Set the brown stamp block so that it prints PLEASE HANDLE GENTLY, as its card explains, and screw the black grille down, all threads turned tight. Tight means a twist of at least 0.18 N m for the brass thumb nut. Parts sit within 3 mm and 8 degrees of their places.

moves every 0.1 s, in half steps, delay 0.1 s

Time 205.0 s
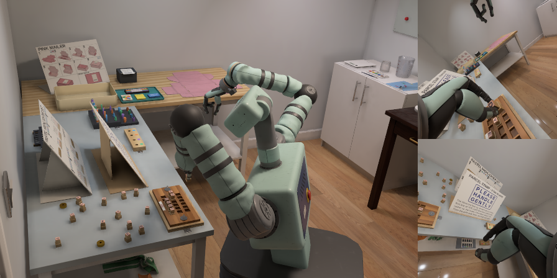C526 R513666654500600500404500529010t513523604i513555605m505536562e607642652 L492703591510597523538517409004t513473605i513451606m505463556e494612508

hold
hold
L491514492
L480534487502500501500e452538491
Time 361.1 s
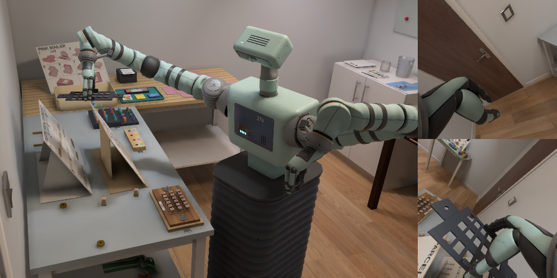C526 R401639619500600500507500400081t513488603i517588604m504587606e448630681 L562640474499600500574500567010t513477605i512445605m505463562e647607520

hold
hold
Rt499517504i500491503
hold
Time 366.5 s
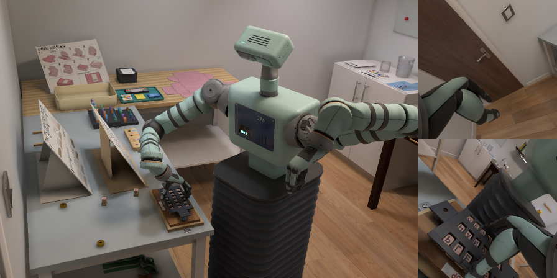C526 R482727591499600500593501538081t512487602i517588604m503587606e455687651 L562639474499600500574501567010t513477605i512445605m505463562e647607518

R500502503
R501502501
R501502501t499517504i500490502
hold
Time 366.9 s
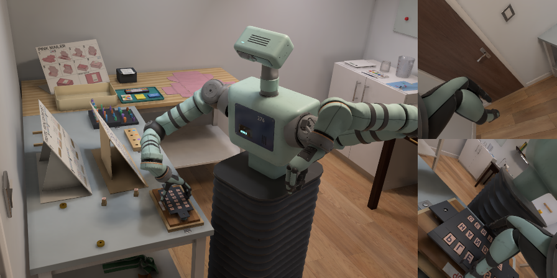C526 R482729591499600500593501538081t512487602i517588604m503587606e456689651 L562639474499600500574501567010t513477605i512445605m505463562e647607518

hold
hold
R500502503
R500506503
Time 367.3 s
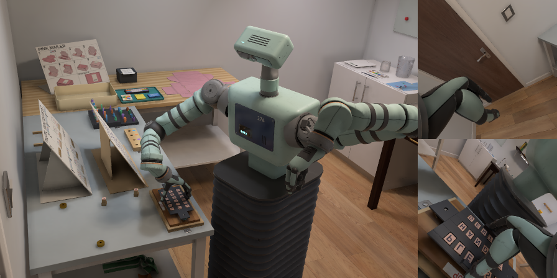C526 R482729591499600500593501538081t512487602i517588604m503587606e456689651 L562639474499600500574501567010t513477605i512445605m505463562e647607518

R501508501
R501506501
R500504503
R500504503
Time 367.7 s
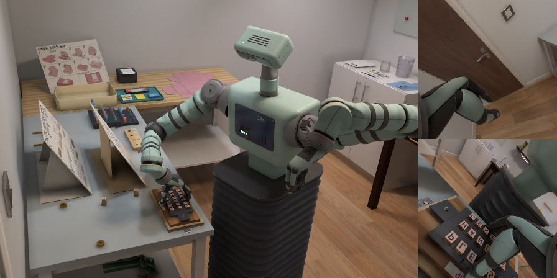C526 R482731591499600500593501538081t512487602i517588604m503587606e457690651 L562639474499600500574501567010t513477605i512445605m505463562e647607518

hold
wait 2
Rt500508502i500495501m500497500
Rt501500500i500499500m500499500
Rt500499500i500501500m500501500
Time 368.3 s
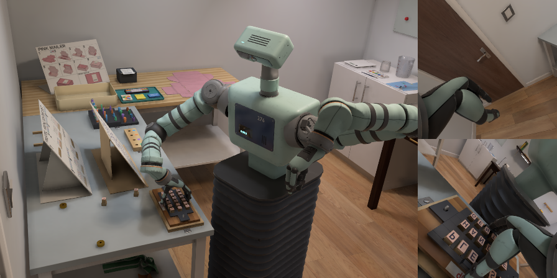C526 R482732591499600500593501538081t512487602i517588604m503587606e457691651 L562639474499600500574501567010t513477605i512445605m505463562e647607518

Rt500499499i500502500m500502500
Rt500498499i500502500m500503499
Ri500502499m500503498
Rt500494496i500509495m500508496
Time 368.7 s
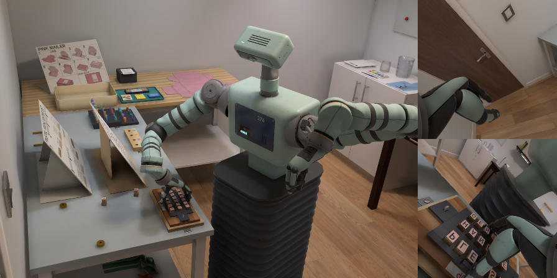C526 R482732591499600500593501538081t512484601i518591604m503590605e457691651 L562639474499600500574501567010t513477605i512445605m505463562e647607518

Rt499496497i500511494m500507496
Rt500498498i500510494
Rt501501500i500505497
hold
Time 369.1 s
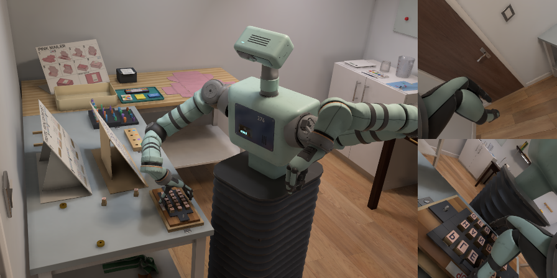C526 R482732591499600500593501538081t512481599i517598600m503597601e457691651 L562639474499600500574501567010t513477605i512445605m505463562e647607518

hold
R500482503
R499456501i501503498
R484446485500518500500
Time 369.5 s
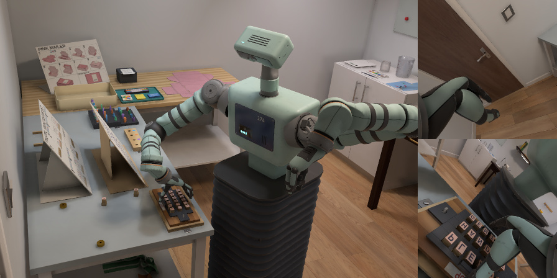C526 R482729591499600500593501538081t513481599i517597601m503597601e457690651 L562639474499600500574501567010t513477605i512445605m505463562e647607518

R460456461500550500500e490486493
R438472440500572500500i500503498e501502493
R425488431499584499500
R420494427497590500500
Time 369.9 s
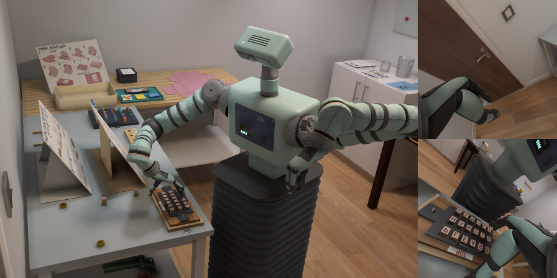C526 R472721581499600501600501498081t513481599i518597601m503597601e454686649 L562639474499600500574501567010t513477605i512445605m505463562e647607518

R422496426499592501500i500503498
R422496426497592503500
R422496426496592502500e512516475
R422494426496594502500e511514470
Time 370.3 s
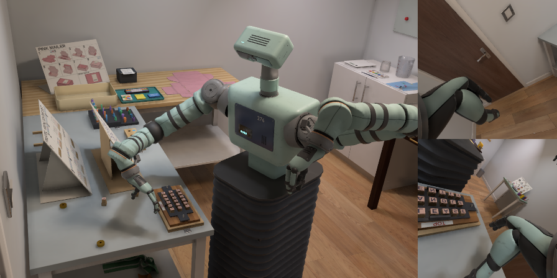C526 R454721564500600501576501435081t513481599i518596601m503597601e455687646 L562639474499600500574501567010t513477605i512445605m505463562e647607518

R422494426497594503500e508506464
R423494427497590503500e507500457
R428496431497584503500
R436496439497576503500
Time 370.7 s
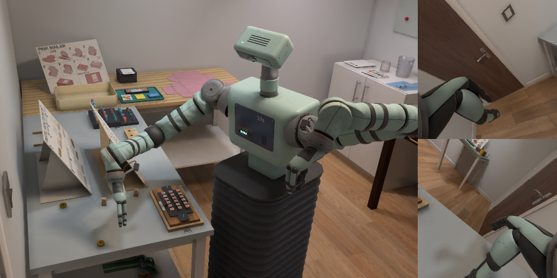C526 R437720547501600501517500401081t513481599i518596601m503597601e457688638 L562639474499600500574501567010t513477605i512445605m505463562e647607518

R445496447497566503500
R454496458499554504500
R463496466500544503500
R476496478499530501500
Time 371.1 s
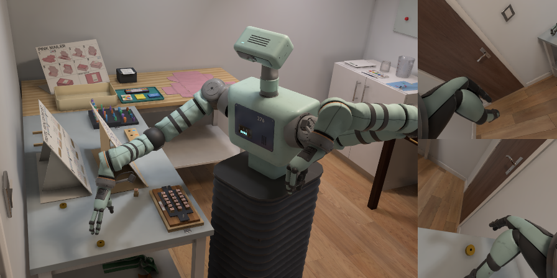C526 R426720536501600500472501404081t513481599i518596601m503597601e458686627 L562639474499600500574501567010t513477605i512445605m505463562e647607518

R491498492
hold
hold
R500496503
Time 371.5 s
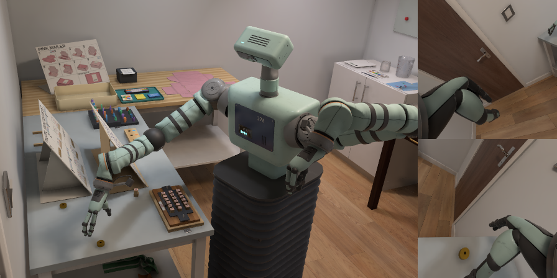C526 R424720534501600500463500407081t513481599i518596601m503597601e458684623 L562639474499600500574501567010t513477605i512445605m505463562e647607518

Rt500501501i501502499
Rt500503502i501497501m501498501
Rt500506503i502495502m501495503
Rt500507503i502494502m502493504
Rt500506503
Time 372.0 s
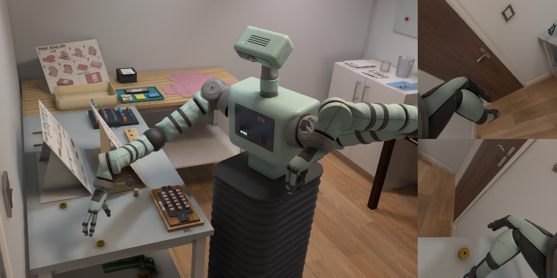C526 R423719534500600500463500407081t513485601i519590604m504594603e458684623 L562639474499600500574501567010t513477605i512445605m505463562e647607518

hold
R500498503500502500500
hold
Rt500503501i500499500m500496500
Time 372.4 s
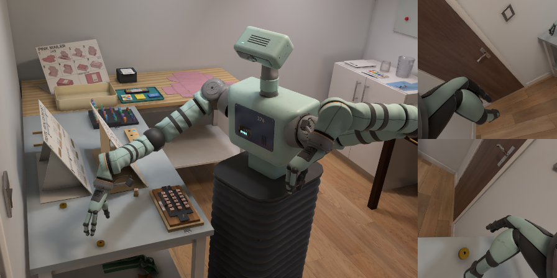C526 R423720534500600500462500407081t513490603i520586605m506590605e458684623 L562639474499600500574501567010t513477605i512445605m505463562e647607518

R500504503t500508501i500494500m500491500
R500514503t500512501i500491499m500487500
R500520503t500513500i500493499m500487500
R502524504t500511500i500492499m500487500
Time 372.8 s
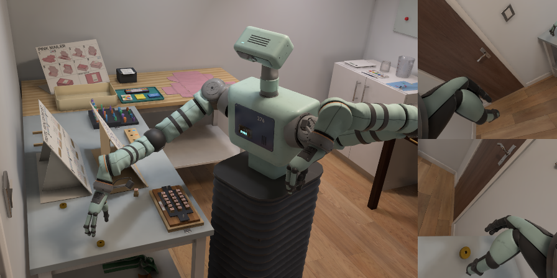C526 R423722534500600500462500407066t513500605i520577606m506579605e459685623 L562639474499600500574501567010t513477605i512445605m505463562e647607518

R502526504t500511500i500489500m500488500
R500528503t500504500i500498500m500499500
R501526501t500509499i500497500m500498500
R500524503t500503500i500496500m500496500
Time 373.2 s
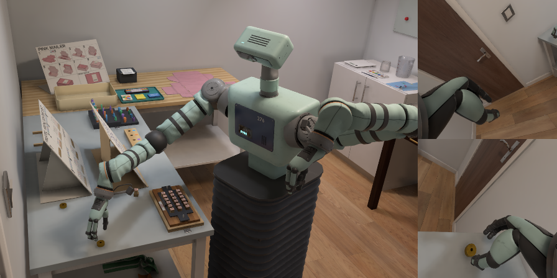C526 R423729534501600500462500407047t513510605i520569605m506569605e460687623 L562639474499600500574501567010t513477605i512445605m505463562e647607518

R500520503t500503500m500495500
R500518503t500502500i500499500m500499500
R500518503t500510499i500497500m500497500
R500516503t500501500i500499500m500499500
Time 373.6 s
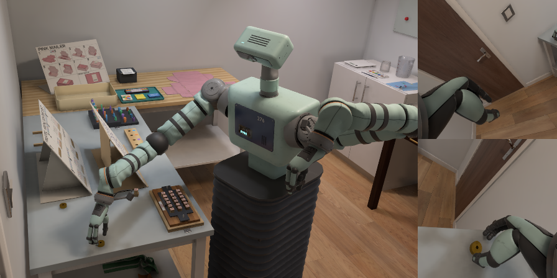C526 R423734534500600500462500407038t513515604i520566605m505565605e461688623 L562639474499600500574501567010t513477605i512445605m505463562e647607518

R500512503t500498500
R501510501
R502508504
R502506504
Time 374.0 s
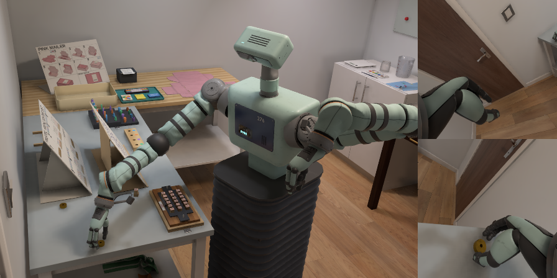C526 R423737534500600500462500407036t513515604i520564605m505564605e462689622 L562639474499600500574501567010t513477605i512445605m505463562e647607518

hold
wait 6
Rt500504500i500495500m500495500
hold
Rt500504500i500495500m500495500
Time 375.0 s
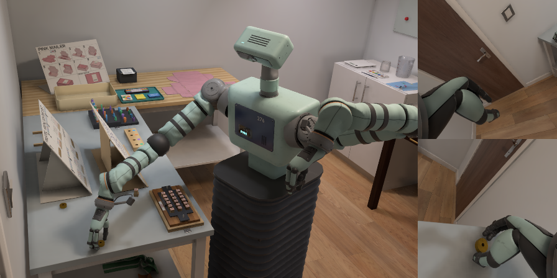C526 R423738534500600500462500407035t513515604i520563605m505563605e463689622 L562639474499600500574501567010t513477605i512445605m505463562e647607518

Rt500504500i500495500m500495500
Rt500504500i500495500m500495500
Ri500495500m500495500
Rt500504500i500494500m500495500
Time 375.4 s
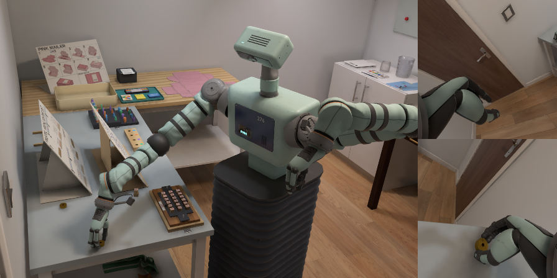C526 R423738534500600500462500407023t513520604i520556606m505556605e463689622 L562639474499600500574501567010t513477605i512445605m505463562e647607518

Rt499500500i500499500m500499500
Rt500507499i500497499m500498499
Rt501513497i499495498m500496498
Rt502517495i499492497m500494497
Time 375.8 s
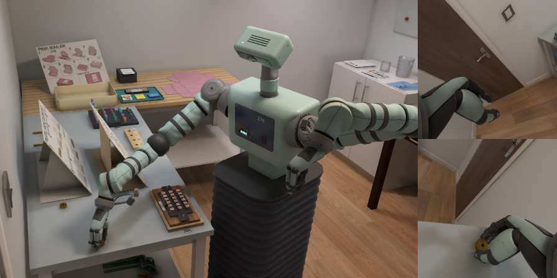C526 R423738534500600500462500407020t513521605i520554606m505554605e463689622 L562639474499600500574501567010t513477605i512445605m505463562e647607518

hold
R500482503t501517495i499491497m499492497
R501454501t501516495
R500424506
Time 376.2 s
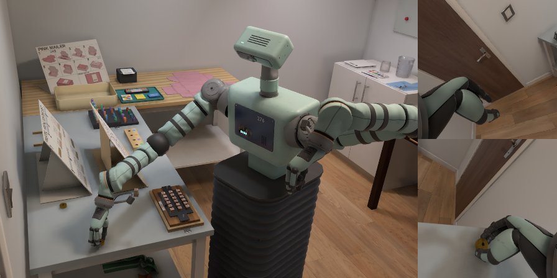C526 R423736534500600500462500407018t513523604i520554605m505553605e462689622 L562639474499600500574501567010t513477605i512445605m505463562e647607518

R501398514500502500500
R503394538500506500500
R503406576500510500500
R503420603500514500500
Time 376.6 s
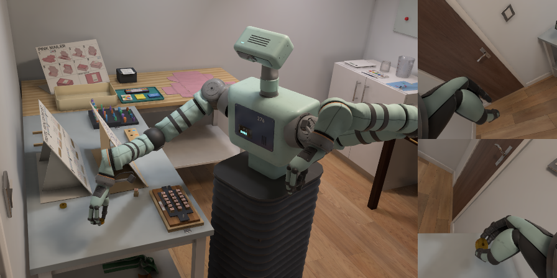C526 R424715540500600499459499409018t513523604i520554605m505553605e458686627 L562639474499600500574501567010t513477605i512445605m505463562e647607518

R505428613501516499500
R505432616501516499500
R504432617501516499500
R505432616503516497500
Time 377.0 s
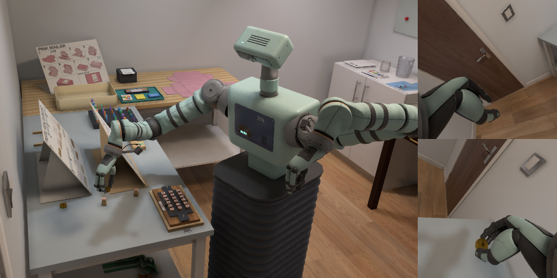C526 R425700564499600499448498414018t513523604i520554605m505553605e453685648 L562639474499600500574501567010t513477605i512445605m505463562e647607518

R505432616503516497500
R507434617501516499500
R505434619501516499500e507448599
R505434616501516499500e515444593
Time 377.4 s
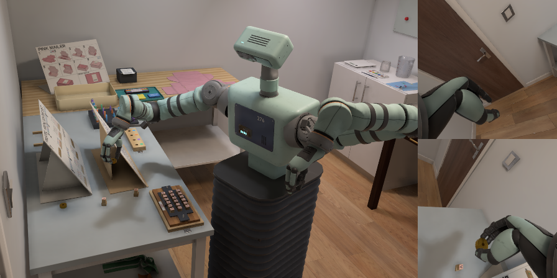C526 R426686589499600499438498421018t513523604i520554605m505553605e452676671 L562639474499600500574501567010t513477605i512445605m505463562e647607518

R505434610503516497500e522440591
R506440600503514497500e528444582
R505446589501512499500e530456568
R503454576503512500500e528470553
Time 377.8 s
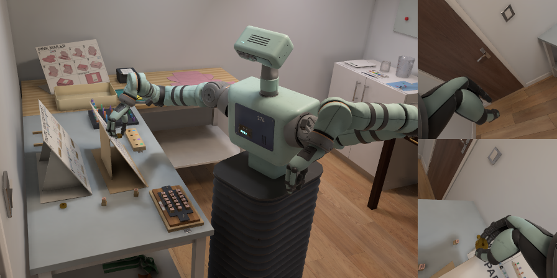C526 R427673612499600499430499429018t513523604i520554605m505553605e457665691 L562639474499600500574501567010t513477605i512445605m505463562e647607518

R504462564503510500500
R503472544501506499500
R502486521
hold
